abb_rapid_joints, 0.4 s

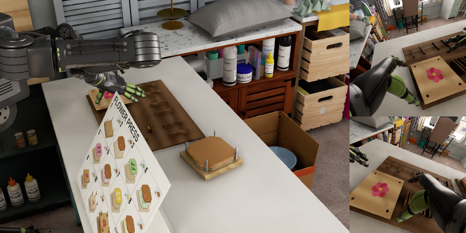R joints 85 36 -119 125 27 -81 147, 430 -111 68, 17 29 -94, 84 -54 -2, 96, tips 15 -12 123, 21 106 124, 4 148 107, -18 146 97, -35 115 95. L joints 41 27 -45 85 64 -60 15, 526 49 62, -24 -39 -89, -88 47 3, 96, tips 15 12 123, 21 -104 125, 4 -131 114, -17 -133 108, -32 -104 103. Torso joints 448. Base. Camera -494 -1170 870, 64 54 -54, 63 -78 -4
T_ROB_R: MoveAbsJ [84.6,35.7,-119.1,125.0,26.6,-80.8,146.6], vmax, fine, tool0;
T_ROB_R: g_MoveTo 96.0;
T_ROB_R: Set_thumb [15.2,-12.4,122.9];
T_ROB_R: Set_index [21.1,105.7,124.2];
T_ROB_R: Set_middle [4.5,148.3,106.6];
T_ROB_R: Set_ring [-18.0,145.7,96.9];
T_ROB_R: Set_little [-34.8,114.5,94.8];
T_ROB_L: MoveAbsJ [41.2,26.6,-44.8,85.0,63.7,-60.0,14.9], vmax, fine, tool0;
T_ROB_L: g_MoveTo 96.0;
T_ROB_L: Set_thumb [15.0,12.5,122.9];
T_ROB_L: Set_index [20.8,-104.2,124.7];
T_ROB_L: Set_middle [4.0,-130.7,113.7];
T_ROB_L: Set_ring [-16.8,-133.2,107.6];
T_ROB_L: Set_little [-31.5,-104.0,102.6];
Set_torso [447.7];
Set_base [0.0,0.0,0.0];

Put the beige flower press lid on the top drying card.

T_ROB_R: MoveAbsJ [78.5,35.3,-117.9,120.1,22.0,-78.9,145.5], vmax, fine, tool0;
T_ROB_R: Set_thumb [14.9,-12.0,123.1];
T_ROB_R: Set_middle [4.5,152.3,102.7];
T_ROB_R: Set_ring [-18.0,148.7,92.9];
T_ROB_R: Set_little [-35.9,117.7,91.7];
T_ROB_L: MoveAbsJ [39.2,25.1,-45.6,81.8,62.6,-56.7,13.0], vmax, fine, tool0;
T_ROB_L: Set_thumb [14.9,12.5,123.2];
T_ROB_L: Set_index [20.9,-106.2,124.6];
T_ROB_L: Set_middle [4.0,-130.9,113.6];
T_ROB_L: Set_ring [-16.6,-138.2,104.3];
T_ROB_L: Set_little [-32.4,-104.4,101.9];
Set_base [-0.1,-0.1,0.0];
